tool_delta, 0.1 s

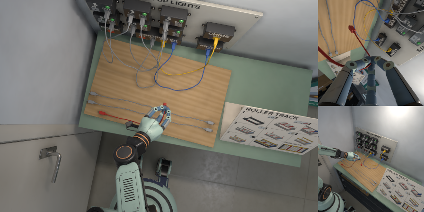R 43 884 53, 51 56 65, 27 -82 50, 0, tips 0 -7 148, 5 2 148, -5 4 147. Base. Camera 2015, 2 100 8, 100 -2 0

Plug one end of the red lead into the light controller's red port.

R500500500500500500523t500523486i474486480m523485482 B500500500
